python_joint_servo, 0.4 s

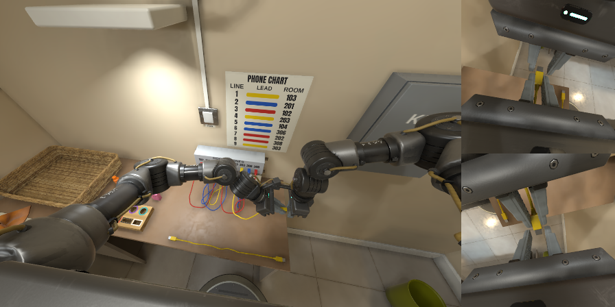R joints 92 27 -115 121 -69 -10 95, 417 -190 986, 0 0 -100, 100 -5 0, 26. L joints 59 10 -85 96 -41 -14 62, 420 -157 985, -3 -77 -64, -100 4 0, 14. Torso joints 873. Base. Camera 130 10 1571, 69 9 -72, 12 -99 0
right.servo_j([1.612, 0.464, -2.003, 2.113, -1.197, -0.181, 1.656])
right.gripper.move(0.026)
left.servo_j([1.026, 0.171, -1.479, 1.674, -0.716, -0.250, 1.080])
left.gripper.move(0.014)
torso.move(0.873)
base.move(0.000, 0.000, 0.000)

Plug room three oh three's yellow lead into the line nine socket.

right.servo_j([1.658, 0.546, -1.997, 2.166, -1.214, -0.151, 1.625])
left.servo_j([1.002, 0.236, -1.457, 1.739, -0.693, -0.334, 1.125])
left.gripper.move(0.000)
